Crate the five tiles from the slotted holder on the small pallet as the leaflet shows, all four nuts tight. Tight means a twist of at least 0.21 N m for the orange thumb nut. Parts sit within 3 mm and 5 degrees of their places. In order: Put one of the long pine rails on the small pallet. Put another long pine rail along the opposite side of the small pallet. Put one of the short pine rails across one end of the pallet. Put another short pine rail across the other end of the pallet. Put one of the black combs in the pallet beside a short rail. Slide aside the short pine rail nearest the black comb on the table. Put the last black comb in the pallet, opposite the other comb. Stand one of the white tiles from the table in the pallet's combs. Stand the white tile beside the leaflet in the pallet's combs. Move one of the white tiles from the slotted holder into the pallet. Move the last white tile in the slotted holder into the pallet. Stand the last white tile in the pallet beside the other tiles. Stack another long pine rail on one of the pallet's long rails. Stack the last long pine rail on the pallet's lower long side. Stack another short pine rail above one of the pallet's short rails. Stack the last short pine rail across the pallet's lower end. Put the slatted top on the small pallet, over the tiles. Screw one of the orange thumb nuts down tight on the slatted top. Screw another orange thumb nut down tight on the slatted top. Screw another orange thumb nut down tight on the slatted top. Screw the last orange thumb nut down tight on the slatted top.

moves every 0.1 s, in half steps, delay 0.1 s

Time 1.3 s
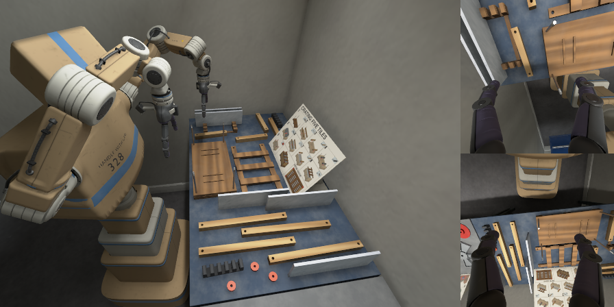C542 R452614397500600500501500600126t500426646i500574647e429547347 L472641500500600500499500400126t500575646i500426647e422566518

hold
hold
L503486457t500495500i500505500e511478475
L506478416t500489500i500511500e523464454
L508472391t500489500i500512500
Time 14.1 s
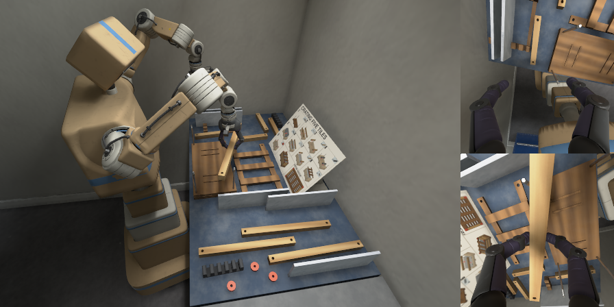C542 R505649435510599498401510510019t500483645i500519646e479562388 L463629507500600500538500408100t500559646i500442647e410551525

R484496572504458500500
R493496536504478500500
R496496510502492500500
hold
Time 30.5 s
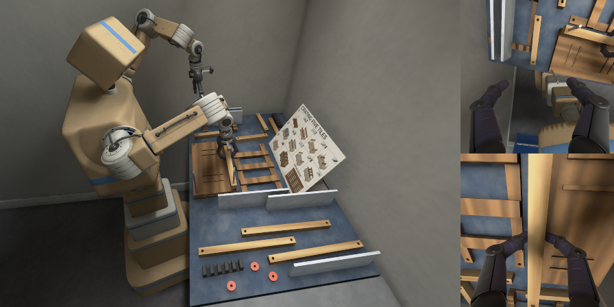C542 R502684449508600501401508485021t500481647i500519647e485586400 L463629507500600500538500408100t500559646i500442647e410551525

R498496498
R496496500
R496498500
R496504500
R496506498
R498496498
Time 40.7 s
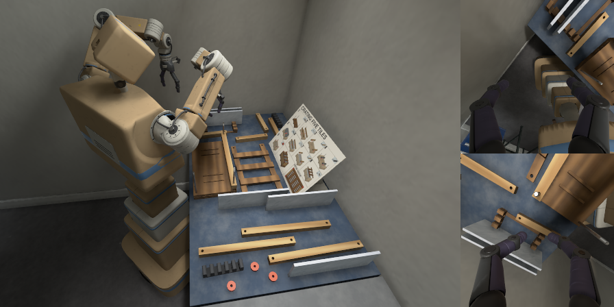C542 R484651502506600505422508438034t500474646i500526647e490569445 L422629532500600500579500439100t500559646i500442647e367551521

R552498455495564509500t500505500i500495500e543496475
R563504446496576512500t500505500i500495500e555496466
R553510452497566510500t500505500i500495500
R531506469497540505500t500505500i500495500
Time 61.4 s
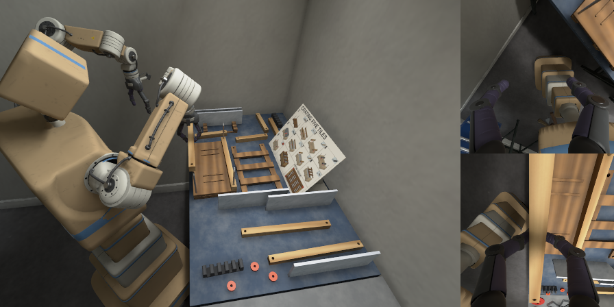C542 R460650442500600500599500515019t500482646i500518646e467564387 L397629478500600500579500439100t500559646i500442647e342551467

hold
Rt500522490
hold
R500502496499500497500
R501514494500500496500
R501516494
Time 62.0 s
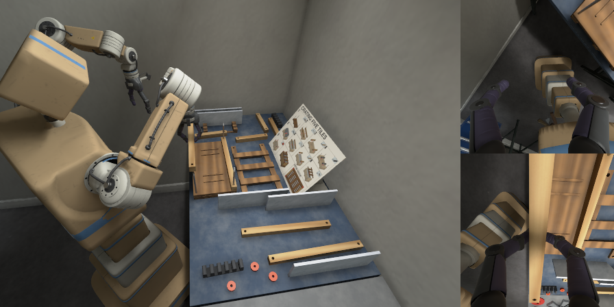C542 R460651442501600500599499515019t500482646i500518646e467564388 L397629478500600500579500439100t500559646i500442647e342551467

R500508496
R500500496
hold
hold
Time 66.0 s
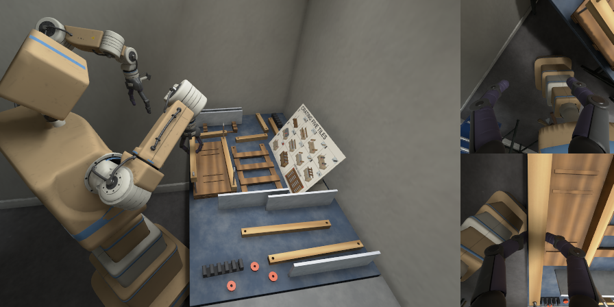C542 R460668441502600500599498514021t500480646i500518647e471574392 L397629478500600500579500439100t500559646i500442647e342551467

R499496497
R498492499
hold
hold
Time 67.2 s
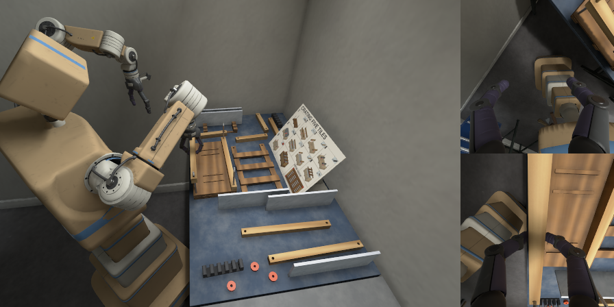C542 R460669441502600500599498515021t500480646i500518647e471574392 L397629478500600500579500439100t500559646i500442647e342551467

R499508497
R499504497
R499500497
hold
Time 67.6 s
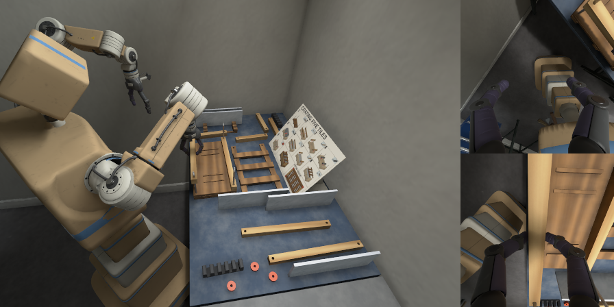C542 R460671441502600500599498514021t500480646i500518647e471575392 L397629478500600500579500439100t500559646i500442647e342551467

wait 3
R498498495
R498502495
R497506496
R499508497
R499506497
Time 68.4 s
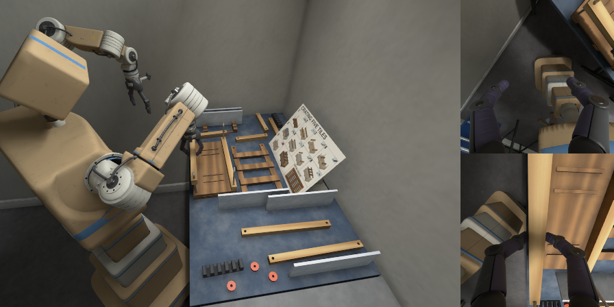C542 R460672441502600500599498514021t500480646i500518647e471576392 L397629478500600500579500439100t500559646i500442647e342551467

hold
hold
R499498497
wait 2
R499502497
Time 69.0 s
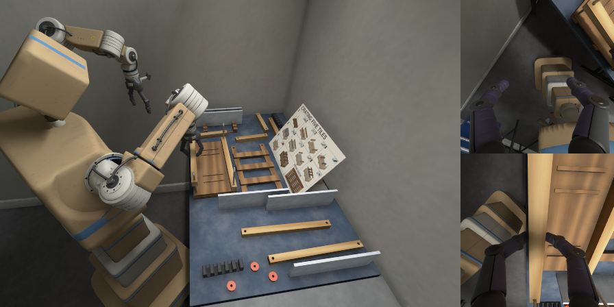C542 R460673441502600500599498514021t500480646i500518647e471577393 L397629478500600500579500439100t500559646i500442647e342551467

R499506497
R499510497
R499510497
R499508497
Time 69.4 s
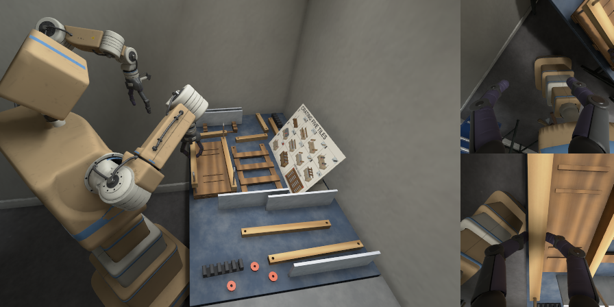C542 R460675441502600500599498514021t500480646i500518647e471578393 L397629478500600500579500439100t500559646i500442647e342551467

R499508497
R499508497
R499510497
R499508497
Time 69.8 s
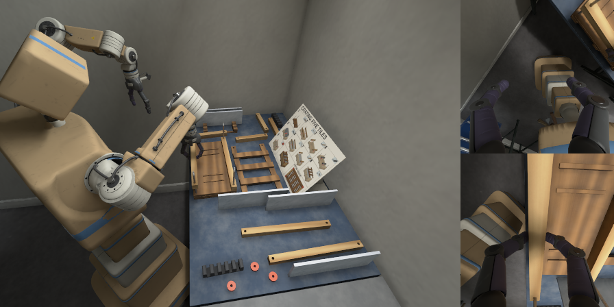C542 R460678441502600500599498514021t500480646i500518647e471580394 L397629478500600500579500439100t500559646i500442647e342551467

R499508497
R499508497
R499510497
R499508497
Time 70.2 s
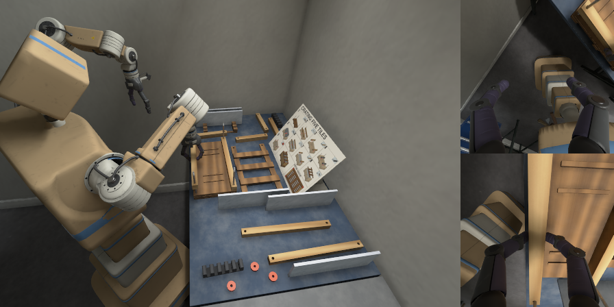C542 R460680441502600500599498514021t500480646i500518647e471582394 L397629478500600500579500439100t500559646i500442647e342551467

R499508497
R499508497
R499510497
R499494497
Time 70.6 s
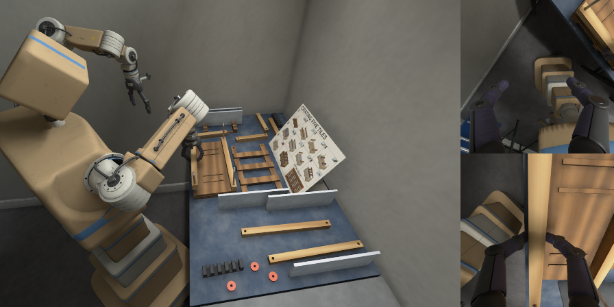C542 R460682441502600500599498514021t500480646i500518647e471583395 L397629477500600500579500439100t500559646i500442647e342551467

hold
hold
R499496497
hold
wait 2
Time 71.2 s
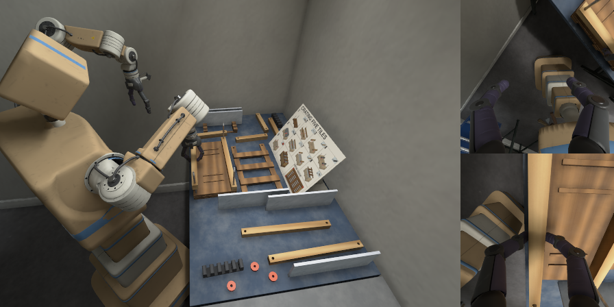C542 R460681441502600500599498514021t500480646i500518647e471582394 L397629478500600500579500439100t500559646i500442647e342551467

R500496496
R500498496
R500502496
R500506496
R500510496
R500496496
hold
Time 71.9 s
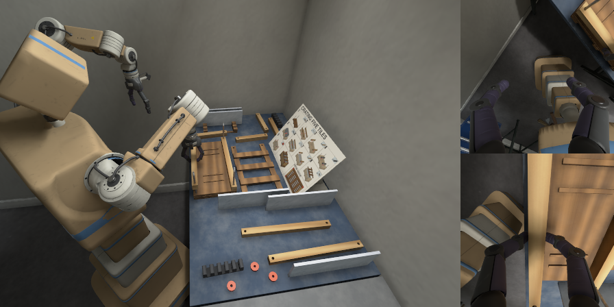C542 R460682441502600500599498514021t500480646i500518646e472583395 L397629478500600500579500439100t500559646i500442647e342551467

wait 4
Rt500504499i500493498
Rt500501500i500499500
Rt500498500i500502500
Rt500496500i500504500
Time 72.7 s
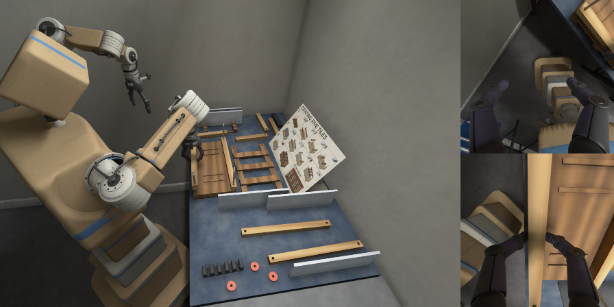C542 R460682441502600500599498514024t500478647i500519647e472582394 L397629478500600500579500439100t500559646i500442647e342551467

Rt500494499i500507499
Rt500496499
Ri500503500
Rt500501500i500501500
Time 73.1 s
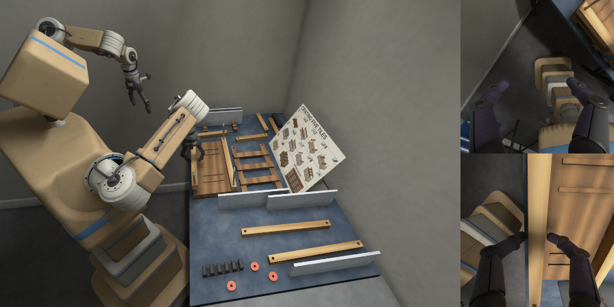C542 R460681441502600500599498514034t500474646i500525647e472582394 L397629478500600500579500439100t500559646i500442647e342551467

Rt500501500
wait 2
R499482497
R499464497
R500454496
R500458496
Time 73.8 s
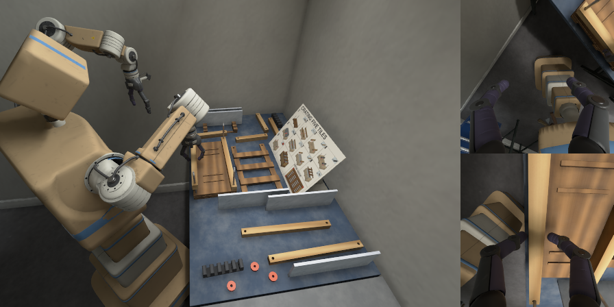C542 R460677441502600500599498514034t500474646i500525647e472579393 L397629478500600500579500439100t500559646i500442647e342551467

R499472497
hold
hold
hold
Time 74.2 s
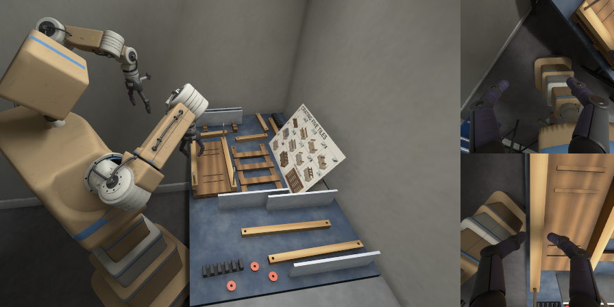C542 R460673441502600500599498514034t500474646i500525647e471577392 L397629478500600500579500439100t500559646i500442647e342551467

hold
R500484491
R502470479
R510456439
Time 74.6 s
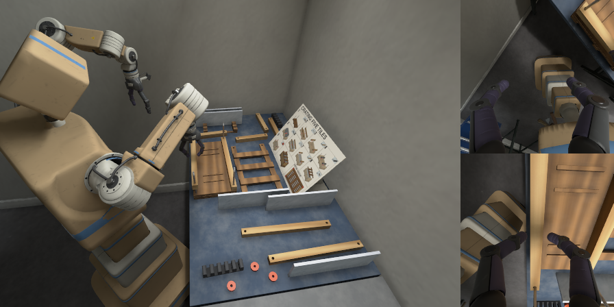C542 R460670440502600500599498514034t500474646i500525647e472575391 L397629478500600500579500439100t500559646i500442647e342551467

R516452399t500505500i500495500
R518448378
R518450375499498502500t500505500i500495500
R519450376498498504500t500505500i500495500
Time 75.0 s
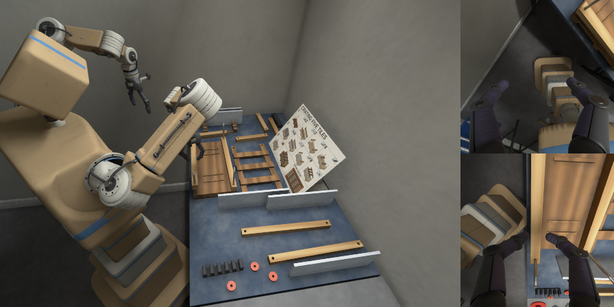C542 R464661418502600501599498515024t500479646i500521647e485565374 L397629477500600500579500439100t500559646i500442647e342551468

R516454382t500505500i500495500
R513462400t500505500i500495500
R509472425t500505500i500495500
R504482459t500505500i500495500
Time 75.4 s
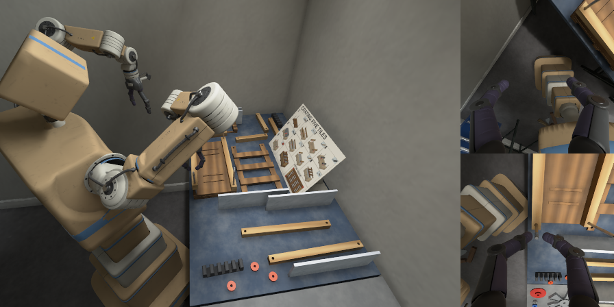C542 R467653398501600501599499515013t500485646i500515647e493560355 L397629477500600500579500439100t500559646i500442647e342551467

Rt500504500i500495500
Rt500503499i500495498
Rt500501500i500498500
Rt500503499i500496499
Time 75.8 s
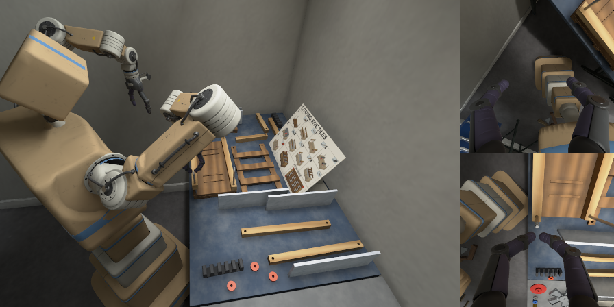C542 R467652396500600500599500515003t500490646i500510646e493559353 L397629478500600500579500439100t500559646i500442647e343551467

Rt500506498i500492497
Rt500499501i500500501
hold
R498500499t500497501
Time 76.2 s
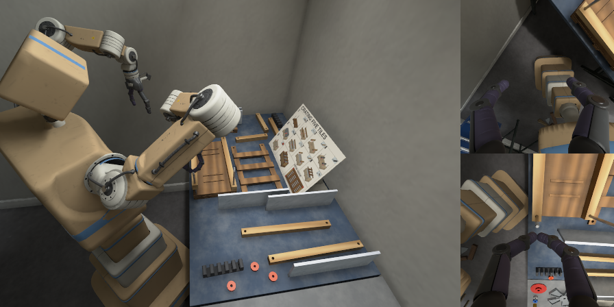C542 R467652396500600500599500515001t500490646i500508646e493559354 L397629477500600500579500439100t500559646i500442647e342551467

R498514499t500499500e501506510
R497530496i500501500e505514516
R497540496e509522521
R498544499e510528524
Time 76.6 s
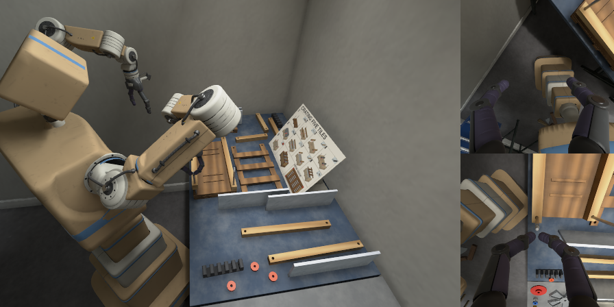C542 R467658396500600500599500515003t500489646i500510647e494562356 L397629477500600500579500439100t500559646i500442647e342551468

R498546499e510530524
R498546499e510532524
R498544499e508530523
R498544499e508530523
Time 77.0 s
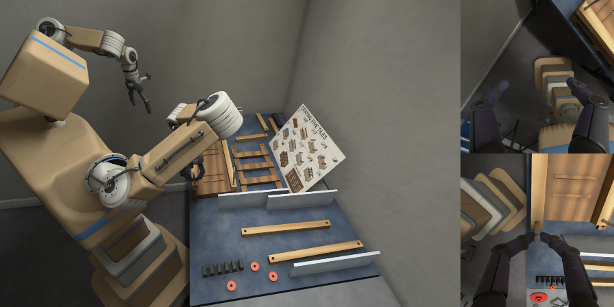C542 R467668396500600500599500515004t500489646i500510647e496568361 L397629477500600500579500439100t500559646i500442647e342551467

R499540497
R499530497
R496506498
R499496497
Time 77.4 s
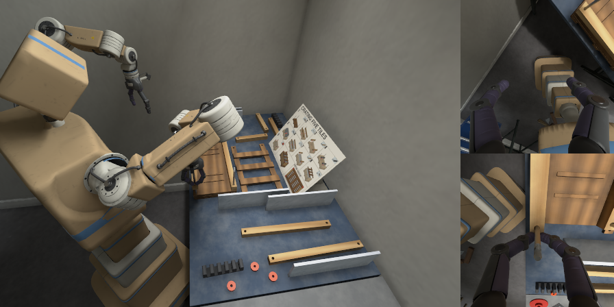C542 R467672396501600500599499515002t500490645i500510646e496571363 L397629477500600500579500439100t500559646i500442647e342551468

R499504497t500501500i500497499
R499514497t500504498i500492497
R497504496
R501494498500500500500t500503499
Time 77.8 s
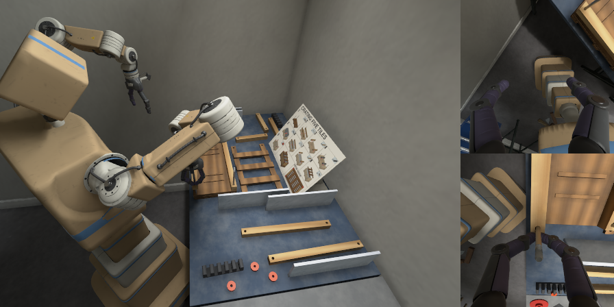C542 R467673396500600500599500515000t500492644i500506645e497571363 L397629477500600500579500439100t500559646i500442647e343551468

R501502498
R499512497t500498502i500505502
R497500496t500497502
R500486496t500496503
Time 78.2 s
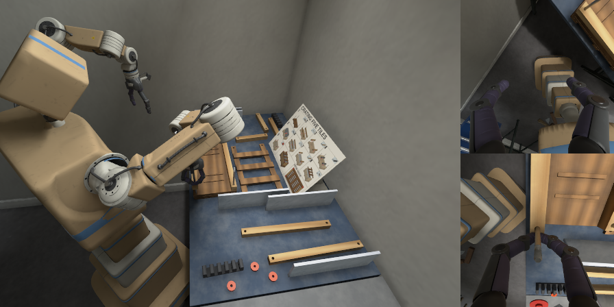C542 R467673396500600500599500515000t500493644i500507645e497571363 L397629477500600500579500439100t500559646i500442647e343551468

R501484498t500495503
Rt500498501
Rt500500499
Rt500501499
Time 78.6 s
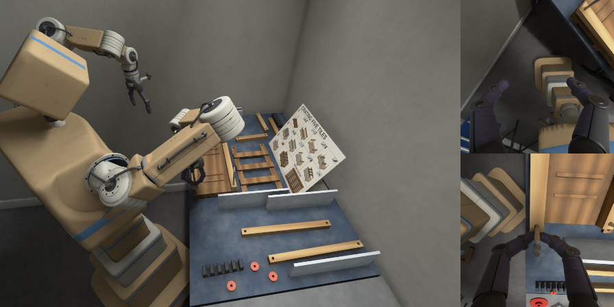C542 R467671396500600500599500515004t500489646i500510647e497570362 L397629477500600500579500439100t500559646i500442647e342551467

hold
hold
R499514497
R496526498
R496510498
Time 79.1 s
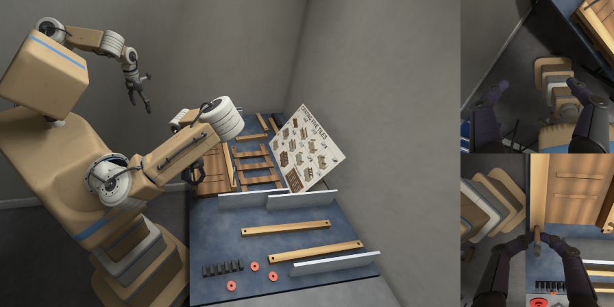C542 R467673396500600500599500516002t500490645i500509646e497572363 L397629477500600500579500439100t500559646i500442647e342551467

R499496497
R499506497
R499516497t500498501i500501501
R496506498
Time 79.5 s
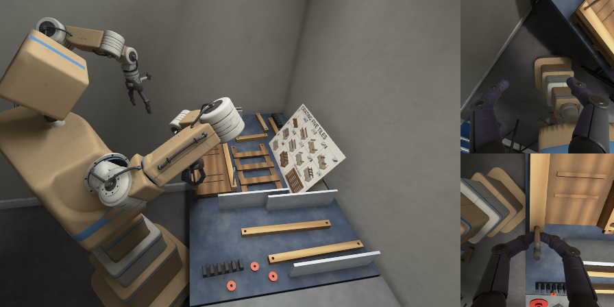C542 R467673396500600500599500515003t500490645i500510646e497572363 L397629477500600500579500439100t500559646i500442647e343551468

R499496497e495494502
R499506497t500498502
R497516496i500500501
R497506496t500499501
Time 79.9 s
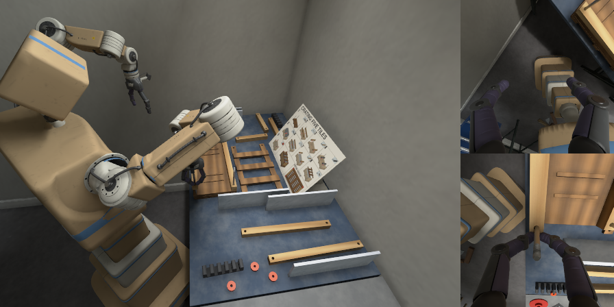C542 R467672396500600500599500516003t500490646i500510646e496571363 L397629478500600500579500439100t500559646i500442647e343551468

R499492497
R499490497i500500501
hold
hold
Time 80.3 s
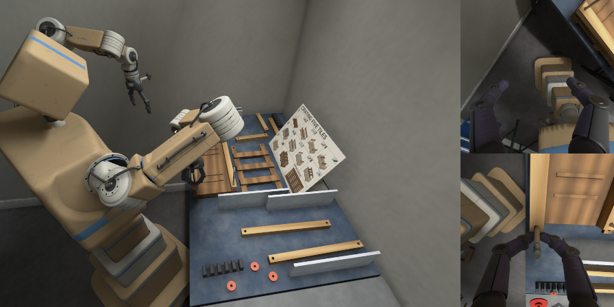C542 R467672396500600500599500515004t500489647i500510647e496570363 L397629478500600500579500439100t500559646i500442647e343551467

Rt500501499i500500499
R498496499
hold
R498500499
R498512499
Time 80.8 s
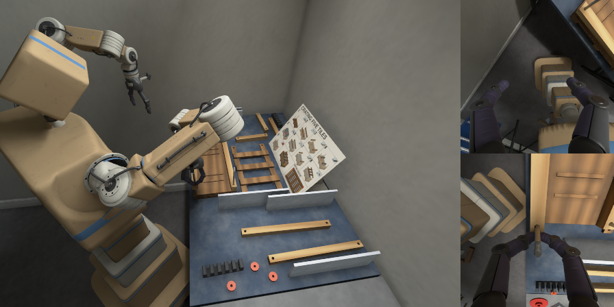C542 R467671396500600500599500515003t500490646i500510646e496570363 L397629477500600500579500439100t500559646i500442647e342551467

R498522499
R498506499
R499496497t500499501i500500501
R499504497
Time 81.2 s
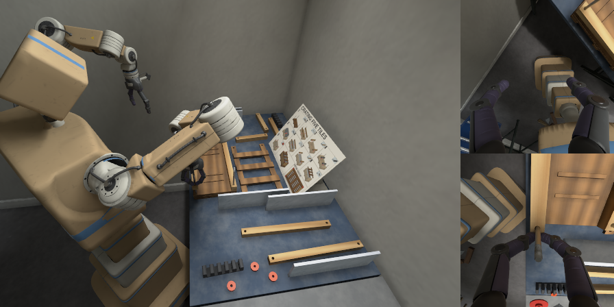C542 R467673396500600500599500516002t500491645i500510646e497571363 L397629477500600500579500439100t500559646i500442647e343551468

R499514497t500499501i500500501
R496504498
R499496497
R499504497
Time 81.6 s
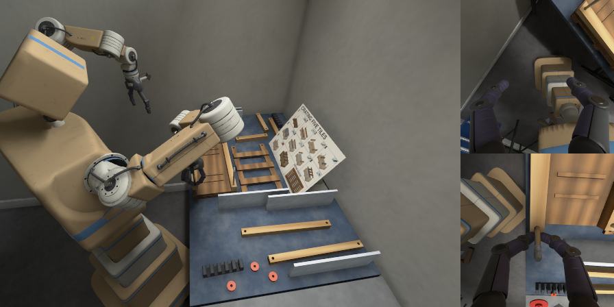C542 R467673396500600500599500515003t500490646i500510646e497571363 L397629477500600500579500439100t500559646i500442647e343551468

R499514497t500499501
R496504498
R496490498
R499488497t500498501
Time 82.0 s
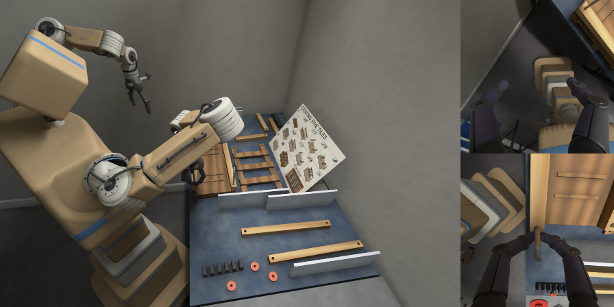C542 R467673396500600500599500515003t500490646i500510647e497571363 L397629477500600500579500439100t500559646i500442647e343551468

R499490497t500499500
hold
hold
hold
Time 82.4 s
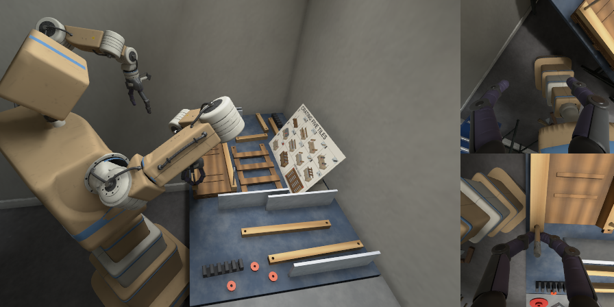C542 R467671396500600500599500515004t500489647i500510647e497571363 L397629477500600500579500439100t500559646i500442647e342551467

R498514499t500501500
R498524499
R498508499
R498484499500502500500
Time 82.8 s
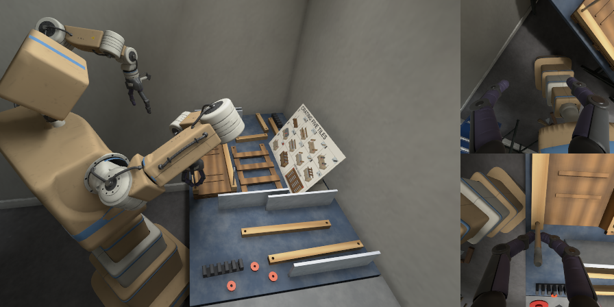C542 R467674396500600500599500516003t500490646i500510647e497573364 L397629478500600500579500439100t500559646i500442647e342551467

R498492499e496492500
R498512499
R498504499
R498484499
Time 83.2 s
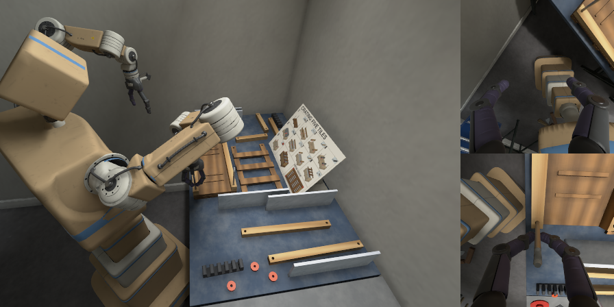C542 R467674396500600500599500515003t500490646i500510647e497572364 L397629477500600500579500439100t500559646i500442647e342551467

R499492497
R497510496
R498500499
R498478499
